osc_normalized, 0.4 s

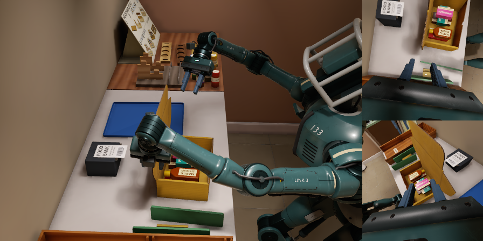R 526 -186 282, 30 71 -63, 91 -40 -2, 40. L 623 199 241, 6 -45 -89, -99 9 -11, 41. Base. Camera 492 1126 1005, 4 -84 -55, -100 -5 -1

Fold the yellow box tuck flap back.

[0.417, -0.023, 0.199, 0.082, -0.031, 0.245, 0.27, 0.000, 0.000, 0.000, 0.000, 0.000, 0.000, 0.26, 0.000, 0.000, 0.000]
